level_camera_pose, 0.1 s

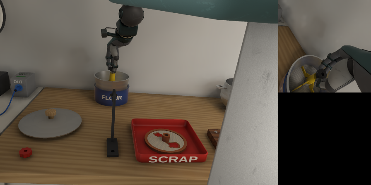R -80 248 865, -1 100 0, -39 0 92, 22, tips 15 27 124, 24 64 125, 6 65 125. Camera 384, 3 37 93, 100 -9 0
R480562466499600500461500592022t500500500i500500500m500500500

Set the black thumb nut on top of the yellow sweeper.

R480563466500600500461500592007t501512497i499493498m500496499
